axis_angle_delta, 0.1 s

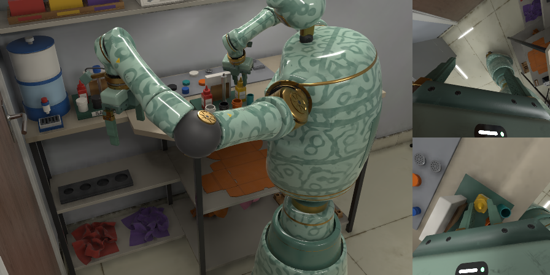R 371 -323 113, -1 -33 -94, -100 0 1, 27. L 412 411 324, 0 0 -100, 0 -100 0, 110. Base. Camera -135 1150 889, 34 -76 -56, -92 -39 -3

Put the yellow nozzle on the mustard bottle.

right position: -0.2 -0.2 -1.5; rotation: 0.24 0.97 -0.02 0.6; gripper: 0.0
left position: 0.1 -0.1 0.0
base: 0.0 0.0 0.0
